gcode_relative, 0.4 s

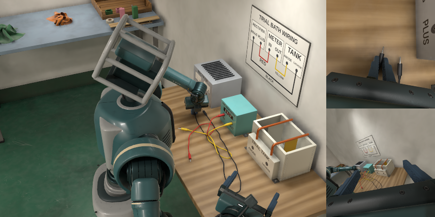R 337 -357 437, 60 80 -7, 78 -60 -16, 110. L 329 559 15, -3 42 -91, 100 6 0, 11. Base. Camera 43 -1088 1250, 6 81 -59, 100 -9 -2

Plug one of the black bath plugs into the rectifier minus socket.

T2 G91 G1 X-0.5 Y8.7 Z27.3 A0.0 B0.0 C-3.6 S0.0
